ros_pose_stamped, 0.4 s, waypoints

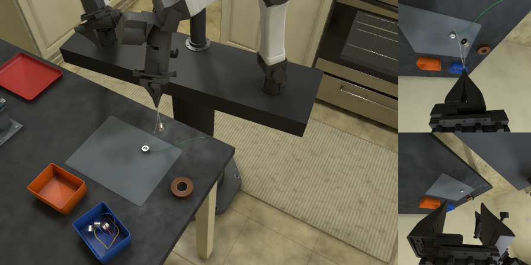R 213 -153 205, 37 51 -78, -56 79 26, 75. L 354 60 179, 58 10 -81, -20 98 -2, 0. Camera 894 413 876, -56 -25 -79, -40 92 0
right_pose: {position: {x: 0.2134, y: -0.1526, z: 0.2045}, orientation: {x: -0.245, y: 0.910, z: 0.211, w: 0.259}}
right_gripper: {position: 0.0750}
left_pose: {position: {x: 0.3538, y: 0.0601, z: 0.1793}, orientation: {x: -0.101, y: 0.945, z: 0.022, w: 0.310}}
left_gripper: {position: 0.0000}

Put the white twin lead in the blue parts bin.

right_pose: {position: {x: 0.2133, y: -0.1525, z: 0.2044}, orientation: {x: -0.246, y: 0.910, z: 0.211, w: 0.259}}
left_pose: {position: {x: 0.4910, y: 0.0547, z: 0.2009}, orientation: {x: -0.011, y: 0.920, z: -0.009, w: 0.392}}
